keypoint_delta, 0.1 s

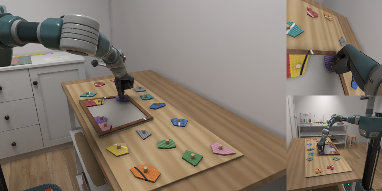R -105 414 1027, -1 100 -2, 27 2 96, 3, tips 15 32 124, 16 56 126, 6 44 69, -10 41 61, -22 39 56. Base. Camera 460, 0 38 93, 100 1 0

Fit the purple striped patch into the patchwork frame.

R501503501500501505498501496t500503499i500497499m500500501r500500500l500500500
